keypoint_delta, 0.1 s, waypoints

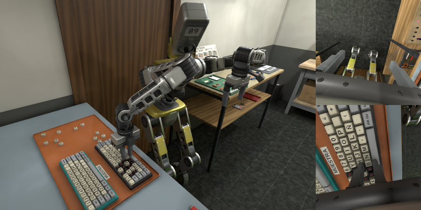R -110 574 606, 0 100 0, 74 0 67, 22. L 359 376 768, 0 100 0, -82 0 -57, 110. Base. Camera 619, 2 47 88, 100 -4 0

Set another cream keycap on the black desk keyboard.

R500500500 L500500500 B500500500
